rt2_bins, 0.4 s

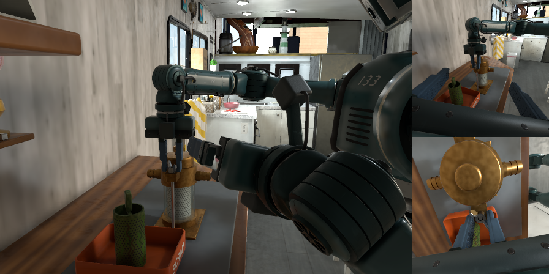R 519 -7 1097, -1 -1 -100, -99 -15 1, 24. L 323 258 1208, 52 -85 -7, -83 -49 -26, 110. Base. Camera 258 666 1316, 25 -95 -20, -97 -25 0

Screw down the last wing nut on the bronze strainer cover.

0 123 125 159 128 124 133 182 128 128 128 128 128 128 0 128 128 128
